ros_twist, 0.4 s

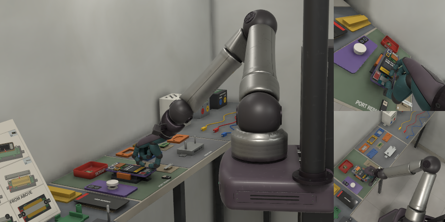R 427 -302 36, 7 -2 -100, 94 -34 7, 7, tips 17 31 106, 18 62 108, 6 45 63, -10 42 56, -22 42 51. Camera 44 1336 638, 18 -95 -24, -98 -17 -4

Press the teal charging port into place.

twist: {linear: {x: 0.027, y: 0.004, z: -0.010}, angular: {x: -0.09, y: -0.19, z: 0.00}}
gripper: {position: 0.007}
thumb: {thumb_x: 0.000, thumb_y: 0.000, thumb_z: 0.000}
index: {index_x: 0.000, index_y: 0.000, index_z: 0.000}
middle: {middle_x: 0.000, middle_y: 0.000, middle_z: 0.020}
ring: {ring_x: 0.000, ring_y: -0.003, ring_z: 0.011}
little: {little_x: 0.001, little_y: -0.004, little_z: 0.020}
